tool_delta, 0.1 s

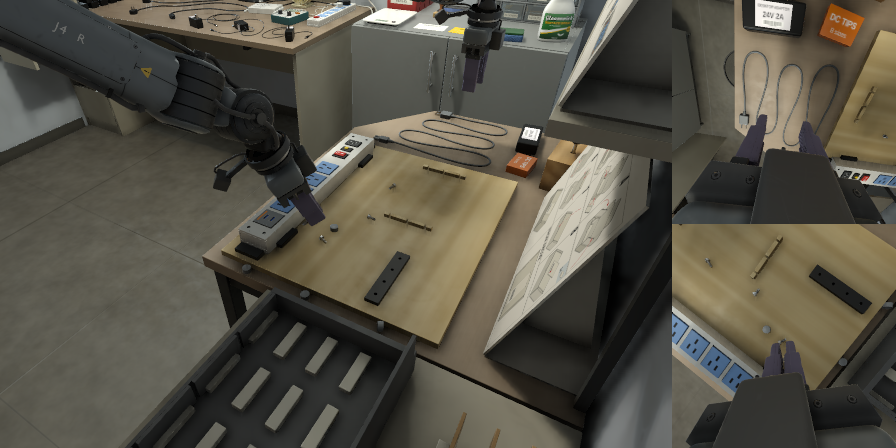R -49 447 585, 41 91 12, 28 1 -96, 8. L 298 388 982, 0 100 0, -51 0 -86, 47. Base. Camera 531, -2 63 78, 100 3 0

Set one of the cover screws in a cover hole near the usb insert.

R486495487484520526492 L500500500500500500500 B500500500
